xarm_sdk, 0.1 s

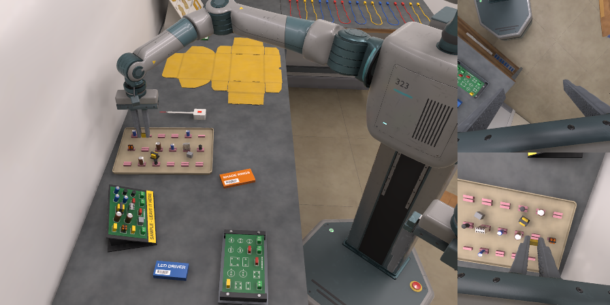R 475 -728 97, 0 0 -100, 71 -70 0, 17. L 558 225 362, 0 0 -100, 0 100 0, 128. Base. Camera 1044 204 992, -53 -50 -68, -69 73 1
right.set_servo_cartesian([475.4, -728.3, 97.1, 179.8, 0.0, 45.3])
right.set_gripper_position(113)
left.set_servo_cartesian([558.2, 225.3, 362.4, 179.9, -0.2, -180.0])
left.set_gripper_position(850)
base.move(0.0, 0.0, 0.0)

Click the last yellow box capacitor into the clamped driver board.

right.set_servo_cartesian([490.8, -661.8, 121.7, 180.1, 0.0, 54.6])
right.set_gripper_position(0)
left.set_servo_cartesian([558.6, 225.5, 362.1, 180.0, -0.1, -180.0])
base.move(-0.1, -0.1, 0.0)
